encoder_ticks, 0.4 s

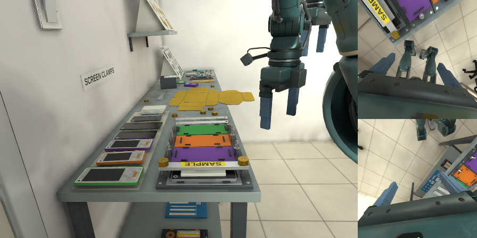R joints 150 53 -117 113 -50 99 -126, 343 -236 270, 0 0 -100, 0 100 0, 110. L joints 157 15 -130 129 -35 52 -111, 281 66 144, 0 0 -100, 0 -100 0, 110. Torso joints 298. Base. Camera 23 581 343, 73 -59 -34, -64 -76 -7
3755,2650,713,3330,1475,3173,617,110,3835,2213,566,3512,1654,2638,782,110,298,0,0,2048

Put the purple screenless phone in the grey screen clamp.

3755,2650,713,3329,1475,3172,617,110,3834,2213,566,3511,1654,2639,782,110,298,53,-64,2149
